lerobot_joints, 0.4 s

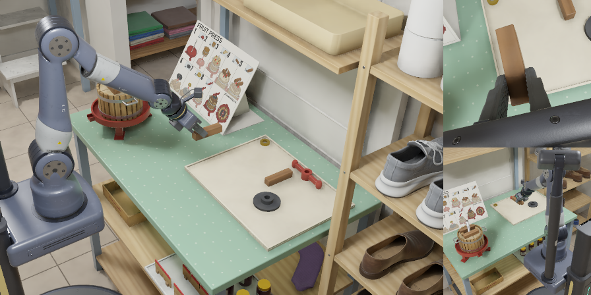R joints 12 15 110 19 18 -27, 517 -72 1044, 62 -3 -79, -2 -100 2, 24. Torso joints 523. Base. Camera -313 -1351 2093, 47 66 -59, 82 -57 2
{"j1.pos": 11.8, "j2.pos": 15.3, "j3.pos": 109.6, "j4.pos": 18.8, "j5.pos": 18.3, "j6.pos": -27.0, "grip.pos": 22, "t1.pos": 522.7, "forward.pos": 0.0, "left.pos": 0.0, "turn_left.pos": 0.0}

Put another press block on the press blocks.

{"j1.pos": -5.3, "j2.pos": 8.7, "j3.pos": 110.8, "j4.pos": -11.8, "j5.pos": 22.8, "j6.pos": 15.9, "grip.pos": 0, "t1.pos": 522.7, "forward.pos": 0.0, "left.pos": -0.1, "turn_left.pos": 0.0}
